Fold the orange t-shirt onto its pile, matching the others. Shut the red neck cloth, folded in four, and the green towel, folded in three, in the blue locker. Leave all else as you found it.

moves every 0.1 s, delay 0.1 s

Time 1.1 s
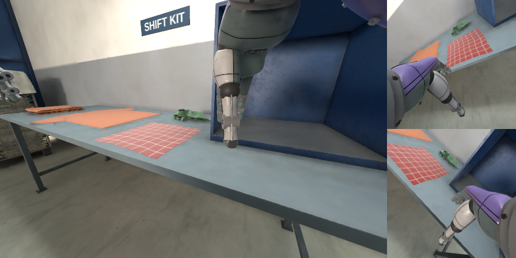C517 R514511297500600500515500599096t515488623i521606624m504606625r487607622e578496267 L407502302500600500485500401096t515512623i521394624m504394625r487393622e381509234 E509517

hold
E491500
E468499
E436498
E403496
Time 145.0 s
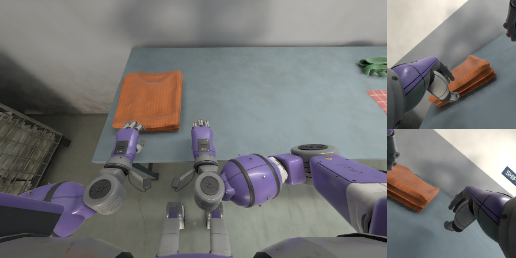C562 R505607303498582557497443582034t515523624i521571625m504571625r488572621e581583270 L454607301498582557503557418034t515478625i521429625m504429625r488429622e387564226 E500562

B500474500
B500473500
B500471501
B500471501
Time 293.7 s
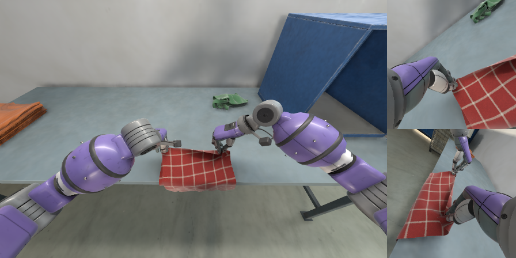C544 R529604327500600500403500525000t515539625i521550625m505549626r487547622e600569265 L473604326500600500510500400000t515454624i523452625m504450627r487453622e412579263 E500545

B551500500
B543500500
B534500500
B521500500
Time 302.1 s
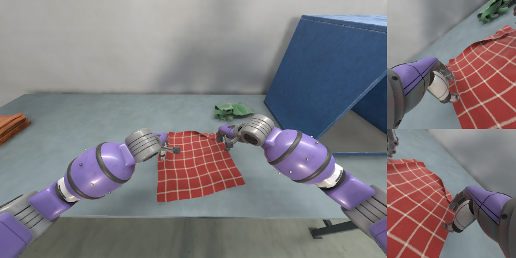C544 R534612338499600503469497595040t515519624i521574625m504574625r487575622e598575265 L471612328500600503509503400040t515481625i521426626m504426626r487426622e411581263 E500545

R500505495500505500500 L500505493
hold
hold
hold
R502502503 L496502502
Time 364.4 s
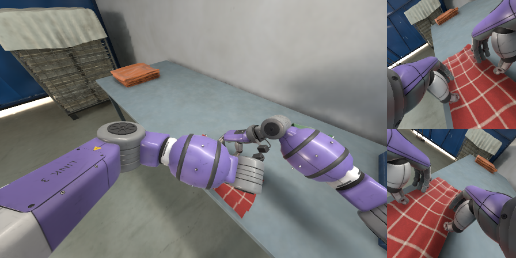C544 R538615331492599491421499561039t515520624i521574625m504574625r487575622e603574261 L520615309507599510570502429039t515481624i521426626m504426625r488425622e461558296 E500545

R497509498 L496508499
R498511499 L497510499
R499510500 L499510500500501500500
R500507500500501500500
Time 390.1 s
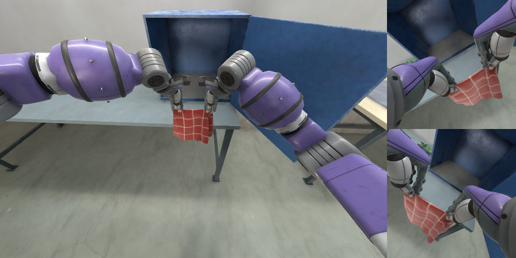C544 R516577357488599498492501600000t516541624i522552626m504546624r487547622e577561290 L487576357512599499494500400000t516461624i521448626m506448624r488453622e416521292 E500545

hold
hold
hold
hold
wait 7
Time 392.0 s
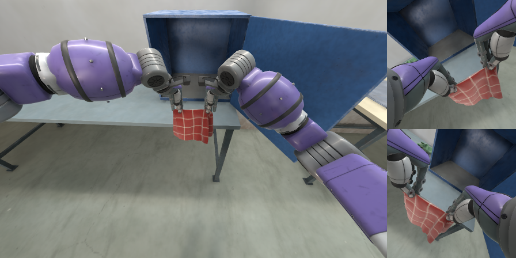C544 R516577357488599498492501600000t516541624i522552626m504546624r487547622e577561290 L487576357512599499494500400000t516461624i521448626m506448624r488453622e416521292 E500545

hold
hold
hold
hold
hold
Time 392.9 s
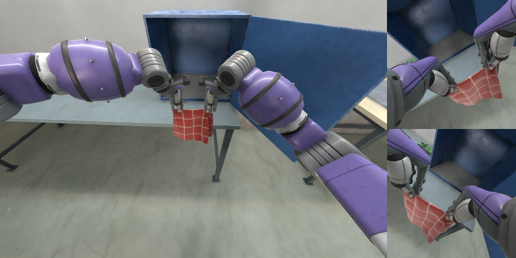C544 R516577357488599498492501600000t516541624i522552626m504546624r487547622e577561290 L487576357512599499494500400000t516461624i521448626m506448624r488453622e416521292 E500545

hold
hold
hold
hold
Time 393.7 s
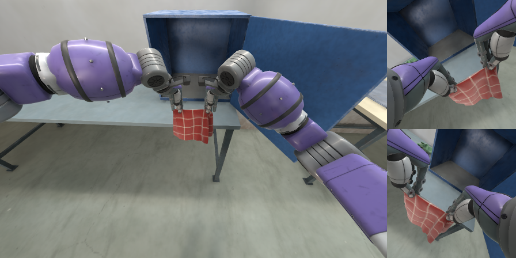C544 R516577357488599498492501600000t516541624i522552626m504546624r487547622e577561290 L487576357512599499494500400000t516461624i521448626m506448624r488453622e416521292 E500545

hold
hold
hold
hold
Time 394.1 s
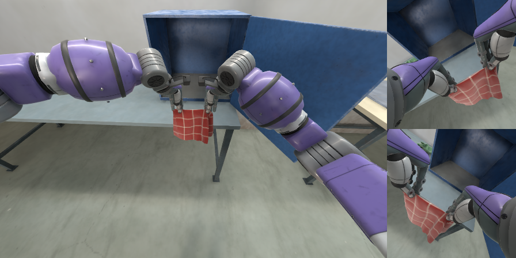C544 R516577357488599498492501600000t516541624i522552626m504546624r487547622e577561290 L487576357512599499494500400000t516461624i521448626m506448624r488453622e416521292 E500545

hold
hold
hold
R500507500501500500500 L500507500
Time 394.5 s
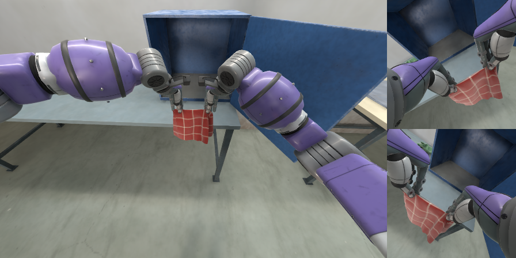C544 R516577357488599498492501600000t516541624i522552626m504546624r487547622e577561290 L487576357512599499494500400000t516461624i521448626m506448624r488453622e416521292 E500545

R500515501 L500516501501500500500
R500524502502500500500 L500526502502500500500
R499529503503500500500 L500531503503500500500
R499532504504501500500 L500534504503500499500
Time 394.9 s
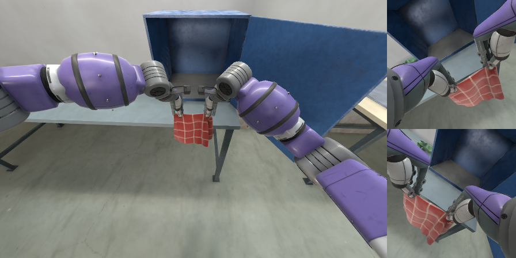C544 R516585358488599500492499600000t516541624i522552626m504546624r487547622e578564288 L487584358512599501494502400000t516461624i521448626m506448624r488453622e416525292 E500545

R499531506504501501500 L500532506503500499500e504516502
R499533509504500501500 L500534509504500500500
R499533513504500500500 L500533513504500500500
R500529517504500500500 L500530517504500500500
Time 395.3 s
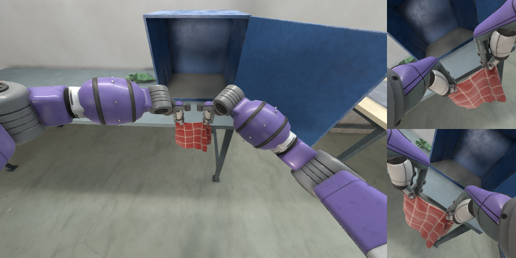C544 R516599362487599506493493599000t516541624i522552626m504546624r487547622e577571284 L487599361512599506494507400000t516461624i521448626m506448624r488453622e418533293 E500545

R500522521504500500500 L500521521504500499500
R500513526503500501500 L500513525503500499500
R500507529503500501500 L500507529503500500500e518505507
R500502527503500500500 L500503527503500500500e517501507
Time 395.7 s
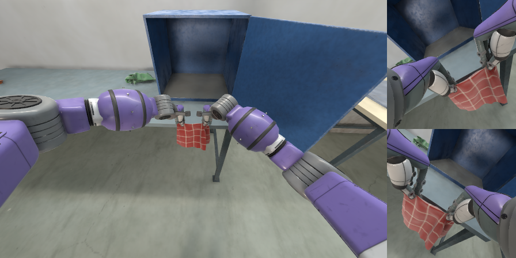C544 R516607372487599510493489599000t516541624i522552626m504546624r487547622e573573284 L487607372513599510494511401000t516461624i521448626m506448624r488453622e423540295 E500545

R500500521 L500501521
R500499511502500500500 L500499511
R500499504 L500499504501500500500
hold
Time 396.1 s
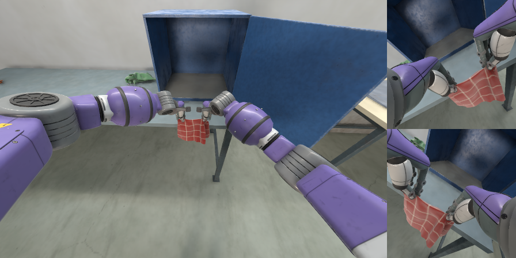C544 R516608379487598513492486599000t516541624i522552626m504546624r487547622e568570288 L487607379513598512493513401000t516461624i521448626m506448624r488453622e429540297 E500545

hold
hold
hold
hold
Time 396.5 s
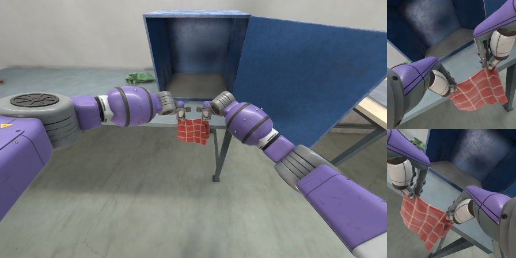C544 R516607379487598513492486599000t516541624i522552626m504546624r487547622e568571288 L487608379513598513493514401000t516461624i521448626m506448624r488453622e429540297 E500545

hold
hold
hold
hold
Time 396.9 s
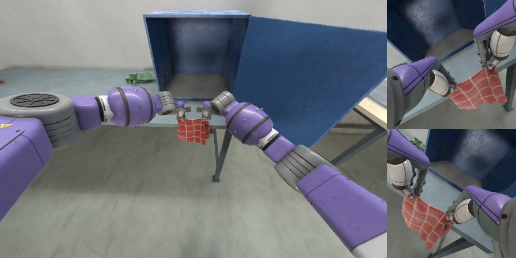C544 R516607379487598513492486599000t516541624i522552626m504546624r487547622e568571288 L487608379513598513493514401000t516461624i521448626m506448624r488453622e429540297 E500545

hold
hold
hold
hold
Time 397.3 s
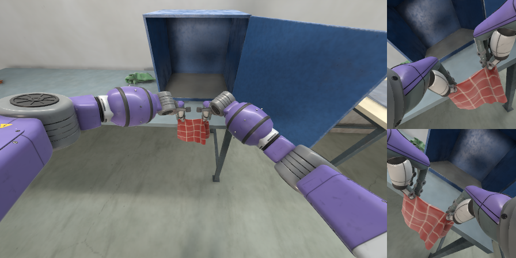C544 R516607379487598513492486599000t516541624i522552626m504546624r487547622e568571288 L487608379513598513493514401000t516461624i521448626m506448624r488453622e429540297 E500545

hold
hold
hold
hold
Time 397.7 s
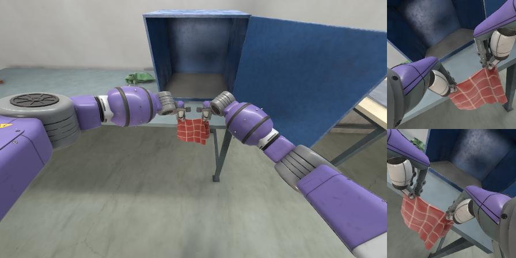C544 R516607379487598513492486599000t516541624i522552626m504546624r487547622e568571288 L487608379513598513493514401000t516461624i521448626m506448624r488453622e429540297 E500545

hold
hold
hold
hold
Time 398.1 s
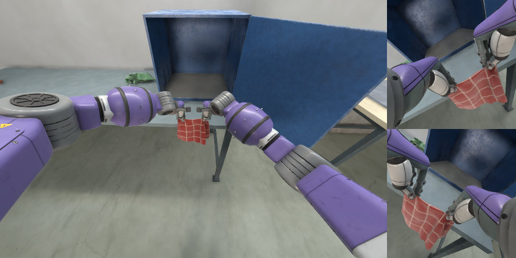C544 R516607379487598513492486599000t516541624i522552626m504546624r487547622e568571288 L487608379513598513493514401000t516461624i521448626m506448624r488453622e429540297 E500545

hold
hold
hold
hold
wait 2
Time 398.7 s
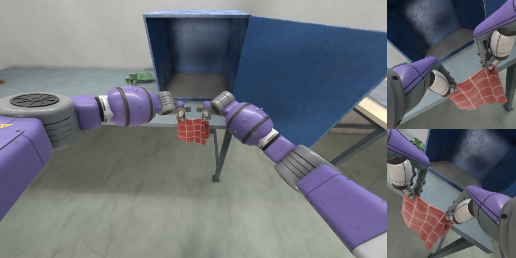C544 R516607379487598513492486599000t516541624i522552626m504546624r487547622e568571288 L487608379513598513493514401000t516461624i521448626m506448624r488453622e429540297 E500545

hold
hold
hold
hold
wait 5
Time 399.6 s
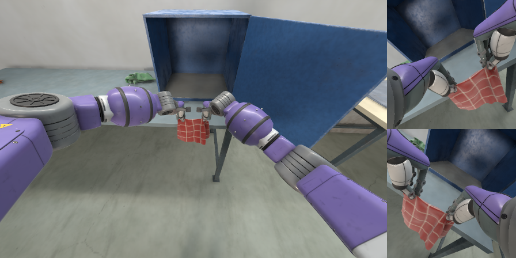C544 R516607379487598513492486599000t516541624i522552626m504546624r487547622e568571288 L487608379513598513493514401000t516461624i521448626m506448624r488453622e429540297 E500545

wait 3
Le499504499
Le497515496
Le497524493
Le498528492
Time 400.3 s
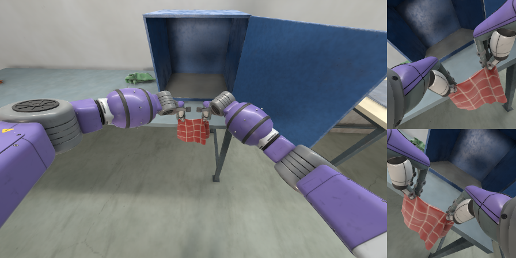C544 R516608379487598513492486599000t516541624i522552626m504546624r487547622e568571288 L487608379513598513493514401000t516461624i521448626m506448624r488453622e429543296 E500545

Le500528492
L500501500e502529491
Le505527491
Le508527491
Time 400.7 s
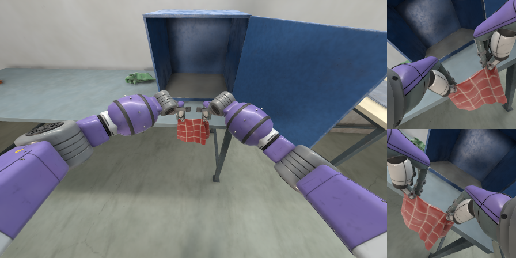C544 R516608379487598513492486599000t516541624i522552626m504546624r487547622e568571288 L487607379513598513493513401000t516461624i521448626m506448624r488453622e429555293 E500545

Le510526490
Le512526490
Le514524490
Le517524490
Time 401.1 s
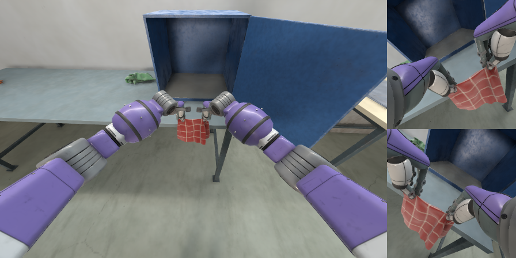C544 R516608379487598513492486599000t516541624i522552626m504546624r487547622e568571288 L487608379513598512493513401000t516461624i521448626m506448624r488453622e433566289 E500545

Le520522490
L500500500e522521490
Le524518490
Le526516490
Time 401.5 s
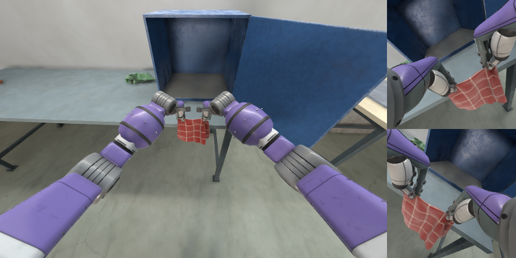C544 R516608379487598513492486599000t516541624i522552626m504546624r487547622e568571288 L487607379513598513493513401000t516461624i521448626m506448624r488453622e441576285 E500545

Le528514491
Le529512491
Le528508492
L500500500
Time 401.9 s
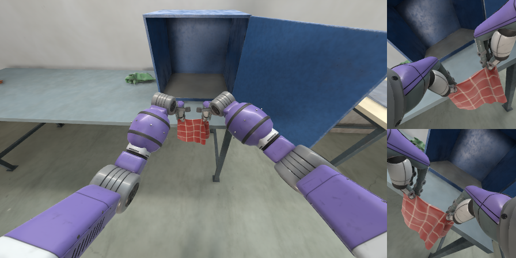C544 R516608379487598513492486599000t516541624i522552626m504546624r487547622e568571288 L487607379513598513493514401000t516461624i521448626m506448624r488453622e453582281 E500545

hold
hold
hold
hold
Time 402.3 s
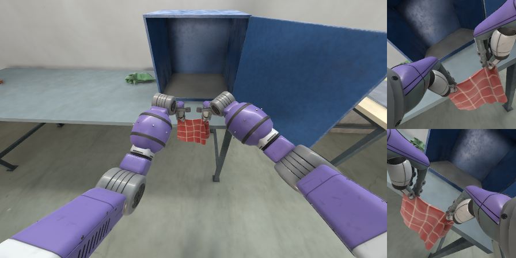C544 R516608379487598513492486599000t516541624i522552626m504546624r487547622e568571288 L487608379513598513493514401000t516461624i521448626m506448624r488453622e457583280 E500545

hold
hold
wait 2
Re497503499
Re489511495
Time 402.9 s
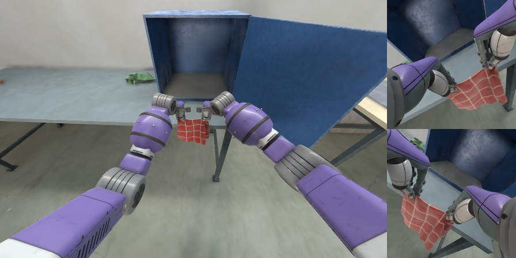C544 R516608379487598513492486599000t516541624i522552626m504546624r487547622e568571288 L487608379513598513493514401000t516461624i521448626m506448624r488453622e457583280 E500545

Re483517492
Re480517492
R500500500e478516492
Re476514492
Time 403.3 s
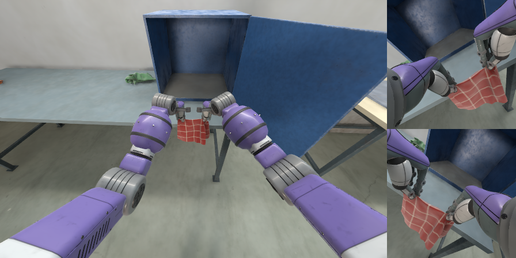C544 R516608379487598513492486599000t516541624i522552626m504546624r487547622e562577285 L487608379513598513493514401000t516461624i521448626m506448624r488453622e457583280 E500545

Re475512492
Re474510493
Re479507495
hold
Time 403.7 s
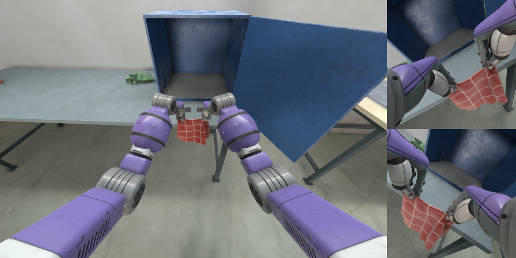C544 R516608379486598513492486599000t516541624i522552626m504546624r487547622e551582281 L487608379513598513494514401000t516461624i521448626m506448624r488453622e457583280 E500545

hold
hold
hold
R500500500
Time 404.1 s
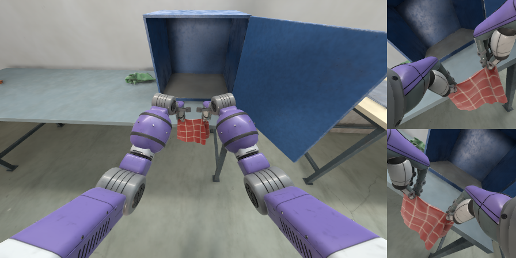C544 R516608379487598513492486599000t516541624i522552626m504546624r487547622e549583281 L487608379513598513493514401000t516461624i521448626m506448624r488453622e457583280 E500545

hold
hold
hold
hold
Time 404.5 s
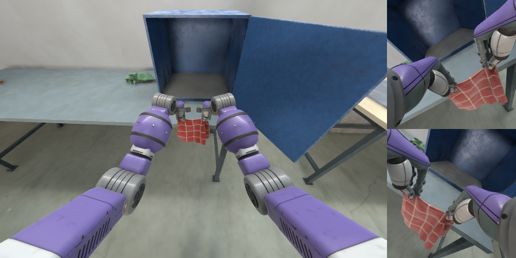C544 R516608379487598513492486599000t516541624i522552626m504546624r487547622e549583281 L487608379513598513493514401000t516461624i521448626m506448624r488453622e457583280 E500545

hold
hold
hold
hold
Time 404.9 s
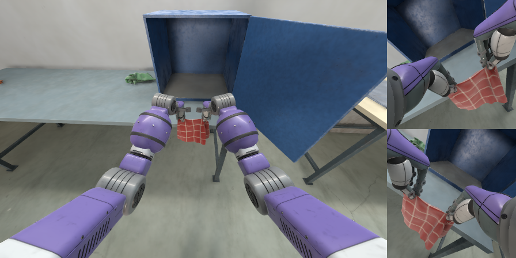C544 R516608379487598513492486599000t516541624i522552626m504546624r487547622e549583281 L487608379513598513493514401000t516461624i521448626m506448624r488453622e457583280 E500545

hold
hold
hold
hold
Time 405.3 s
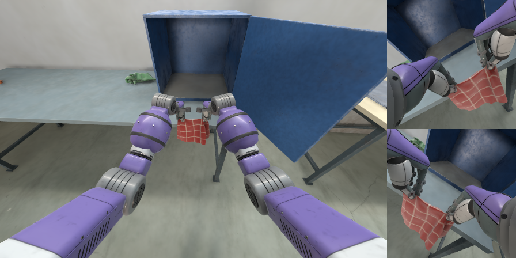C544 R516608379487598513492486599000t516541624i522552626m504546624r487547622e549583281 L487608379513598513493514401000t516461624i521448626m506448624r488453622e457583280 E500545

hold
hold
hold
hold
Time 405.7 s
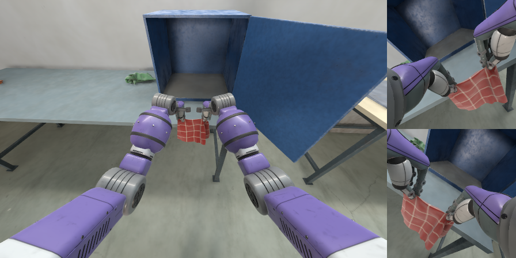C544 R516608379487598513492486599000t516541624i522552626m504546624r487547622e549583281 L487608379513598513493514401000t516461624i521448626m506448624r488453622e457583280 E500545

hold
hold
hold
hold
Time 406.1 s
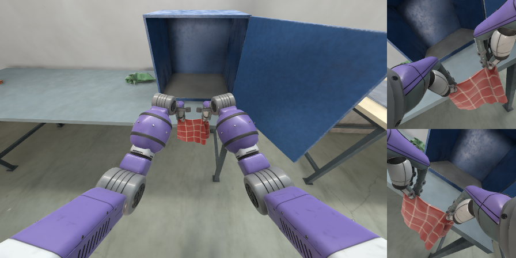C544 R516608379487598513492486599000t516541624i522552626m504546624r487547622e549583281 L487608379513598513494514401000t516461624i521448626m506448624r488453622e457583280 E500545

hold
hold
hold
hold
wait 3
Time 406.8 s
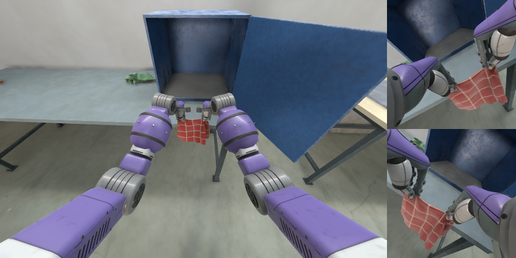C544 R516608379487598513492486599000t516541624i522552626m504546624r487547622e549583281 L487608379513598513493514401000t516461624i521448626m506448624r488453622e457583280 E500545

hold
hold
hold
hold
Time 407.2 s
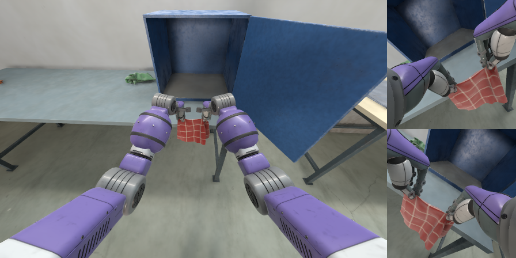C544 R516608379487598513492486599000t516541624i522552626m504546624r487547622e549583281 L487608379513598513493514401000t516461624i521448626m506448624r488453622e457583280 E500545

hold
hold
hold
hold
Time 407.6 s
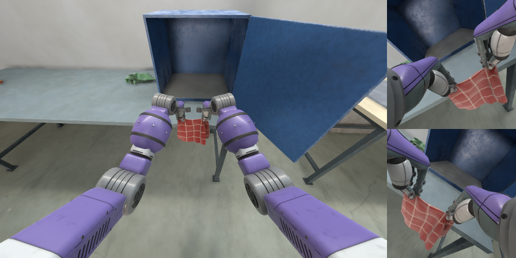C544 R516608379487598513492486599000t516541624i522552626m504546624r487547622e549583281 L487608379513598513494514401000t516461624i521448626m506448624r488453622e457583280 E500545

hold
hold
R500500505 L500500505
R500500511e501490509 L501500511
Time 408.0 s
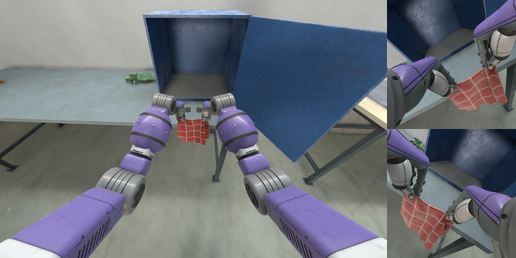C544 R516608379487598513492486599000t516541624i522552626m504546624r487547622e549583281 L487608379513598513494514401000t516461624i521448626m506448624r488453622e457583280 E500545

R500500518e503483515 L501500518e497484514
R501501523500501500500e499478518 L500501523
R500501525 L499500526
R499500524 L501500524501500499500
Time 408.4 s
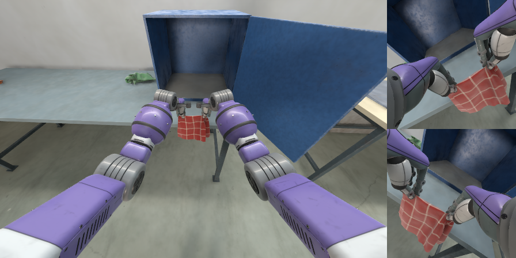C544 R516608388487598513493486599000t516541624i522552626m504546624r487547622e549576286 L487608388513598512493513401000t516461624i521448626m506448624r488453622e457576286 E500545

R500500520 L501500519e502476516
R500500514 L501500514e500479512
R500500507 L499499508e501489506
L500499503
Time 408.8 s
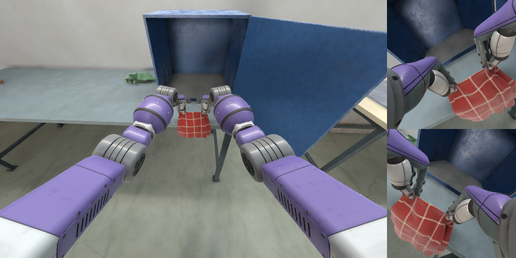C544 R516608395487598513493486599000t516541624i522552626m504546624r487547622e545566293 L487608395513598513494514401000t516461624i521448626m506448624r488453622e459566293 E500545

hold
hold
hold
hold
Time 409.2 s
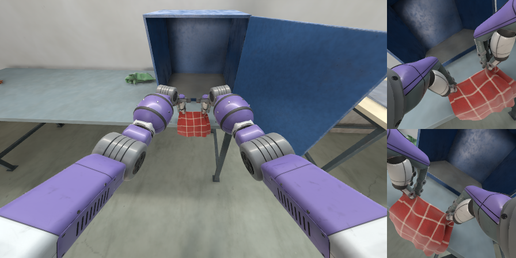C544 R516608396487598513493486599000t516541624i522552626m504546624r487547622e545565293 L487608395513598513494514401000t516461624i521448626m506448624r488453622e459564293 E500545

hold
hold
hold
hold
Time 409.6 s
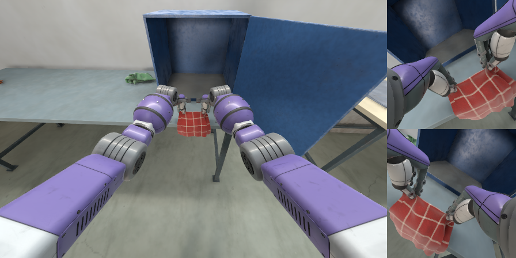C544 R516608396487598513493486599000t516541624i522552626m504546624r487547622e545565293 L487608395513598513494514401000t516461624i521448626m506448624r488453622e459564293 E500545

hold
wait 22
B501500500
B507501499
B517502498
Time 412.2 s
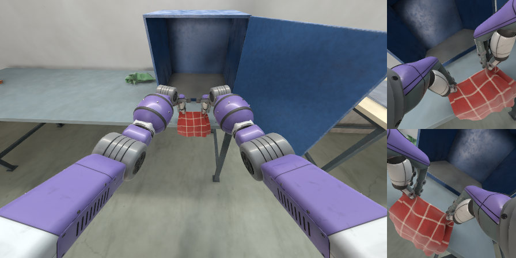C544 R516608396487598513493486599000t516541624i522552626m504546624r487547622e545565293 L487608396513598513494514401000t516461624i521448626m506448624r488453622e459565293 E500545

B530503497
B542504496
B551505495
L500501501 B558506494
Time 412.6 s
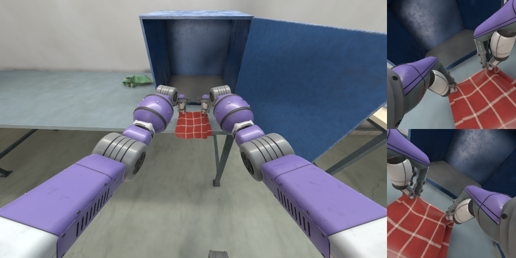C544 R516608396487598513493486599000t516541624i522552626m504546624r487547622e545565291 L487608396513598513494514401000t516461624i521448626m506448624r488453622e459565290 E500545

B562507494
B564507494
R500501501 B562506494
B559506494
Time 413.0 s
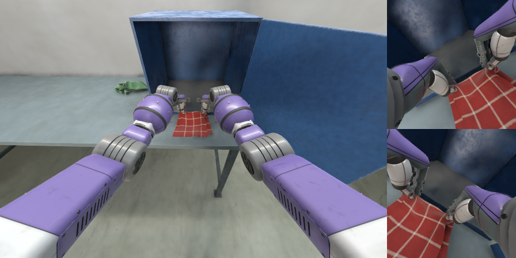C545 R516608395487598513493486599000t516541624i522552626m504546624r487547622e545565290 L487608395513598513494514401000t516461624i521448626m506448624r488453622e459565289 E500545

B552505494
B545504495
B535503496
B523503498
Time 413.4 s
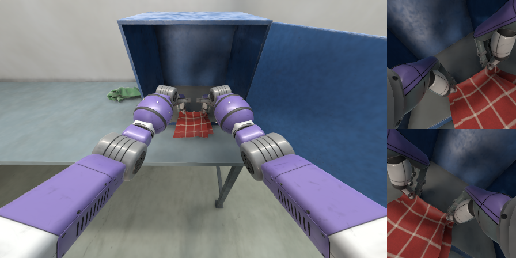C545 R516608395487598513493486599000t516541624i522552626m504546624r487547622e545565291 L487608395513598513494514401000t516461624i521448626m506448624r488453622e459564290 E500545

B510501499
hold
hold
hold
